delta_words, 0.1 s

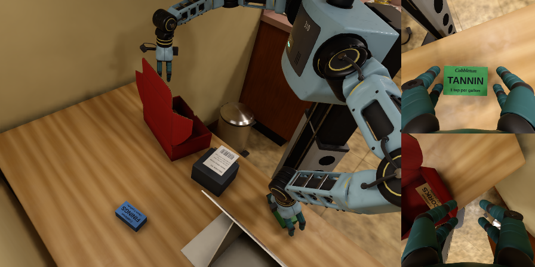R -83 610 950, 0 100 0, -13 0 99, 38, tips 19 -27 131, 19 27 131, -19 27 131, -19 -27 131. L 354 736 420, 35 92 15, 39 0 -92, 98, tips 19 57 131, 19 -57 131, -19 -57 131, -19 57 131. Base. Camera 1541, 8 70 71, 99 -11 0

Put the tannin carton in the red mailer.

R right 0 open 1t500500500i500500500m500500500r500499500 L right 0 close 5t500496500i500504500m500504500r500497500 B500500500
